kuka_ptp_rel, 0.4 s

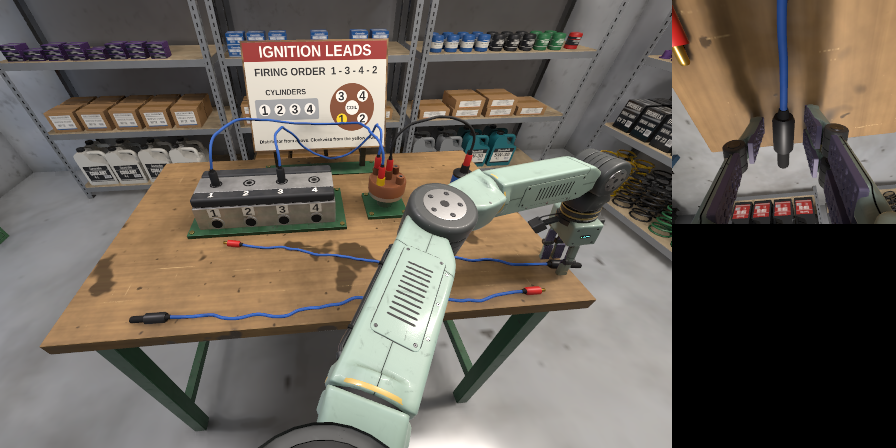R joints 25 97 96 53 77 79 -158, 632 -580 23, -4 -20 -98, 99 -17 0, 40. Torso joints 603. Base. Head -6 42. Camera 239 -9 540, 74 -8 -66, -11 -99 0

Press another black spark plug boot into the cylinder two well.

GRIP(0.4)
